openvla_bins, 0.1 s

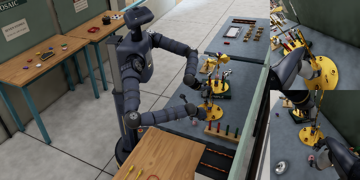R 375 170 1489, -5 56 83, 91 -31 27, 38, tips 15 21 124, 24 73 126, 6 74 126, -10 40 66, -22 39 60. L 483 71 1551, 33 90 28, -79 43 -44, 23, tips 15 -21 125, 15 -73 126, 7 -45 70, -10 -41 62, -22 -40 56. Base. Camera 1103, -11 -81 -58

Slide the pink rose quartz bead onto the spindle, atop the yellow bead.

128 128 128 128 128 128 99 128 128 128 128 128 128 128 128 128 128 128 128 128 128 128 123 125 130 128 129 128 61 128 128 128 128 128 128 128 128 128 128 128 128 128 128 129 128 128 128
